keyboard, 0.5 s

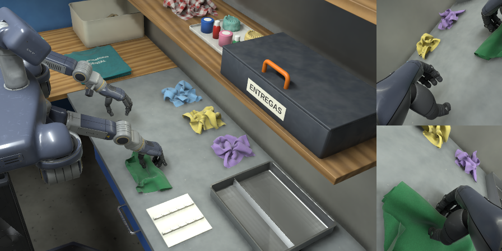R -105 1109 1168, 0 100 0, 88 0 48, 25, tips 15 18 124, 20 57 124, 4 59 124, -12 57 121, -28 90 109. L -255 1023 1384, 9 100 1, -99 9 -10, 48, tips 15 -15 124, 21 -78 125, 4 -79 125, -13 -79 121, -28 -80 109. Base. Camera 1126, 2 62 79, 100 -4 0

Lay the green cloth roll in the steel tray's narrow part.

R> a1 r1 x17 thumb 0 4 -1 index 0 -6 0 middle 0 -7 1 ring 0 0 1 L> x1
